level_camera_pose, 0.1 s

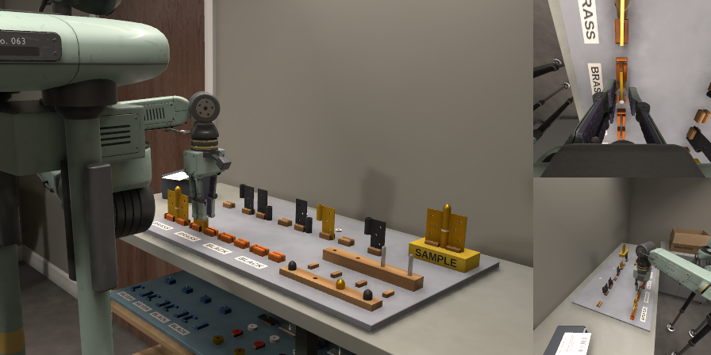R -140 357 1293, 0 100 0, 73 0 68, 20. Base. Camera 425, 0 21 98, 100 -2 0
R465589573500600500573500568020 B500500500

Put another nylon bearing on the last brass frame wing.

R465589573500600500573500568027
